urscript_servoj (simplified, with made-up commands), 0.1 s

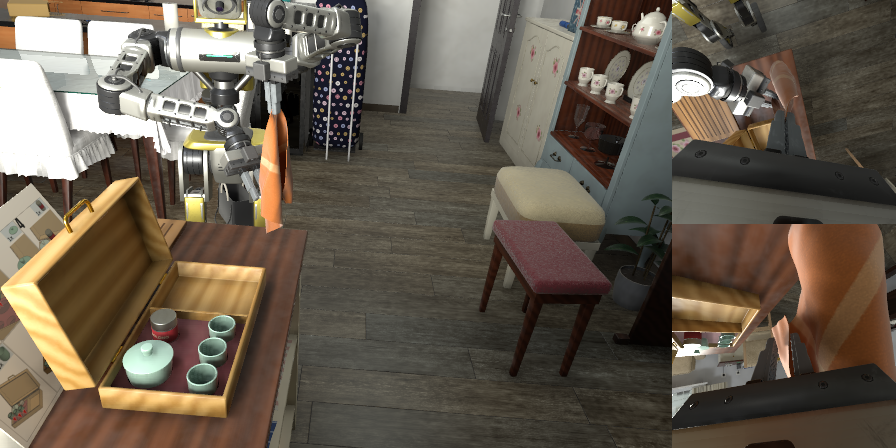R joints 78 6 -97 89 -147 55 68, 514 137 179, 62 42 -66, -56 83 0, 20. L joints 116 27 -100 72 -68 105 9, 497 170 392, -8 6 -99, 58 81 0, 2. Torso joints 475. Base. Camera 1645 204 726, -87 10 -48, 8 100 6
right: servoj([1.3625, 0.1003, -1.6974, 1.5548, -2.5576, 0.9680, 1.1947])
right: rq_move(209)
left: servoj([2.0289, 0.4734, -1.7515, 1.2493, -1.1834, 1.8330, 0.1500])
left: rq_move(251)
set_torso([0.475])
set_base([0.000, 0.000, 0.0000])

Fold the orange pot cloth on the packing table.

right: rq_move(216)
left: servoj([2.0289, 0.4735, -1.7515, 1.2495, -1.1836, 1.8330, 0.1485])
left: rq_move(255)
set_base([0.000, 0.000, 0.0001])
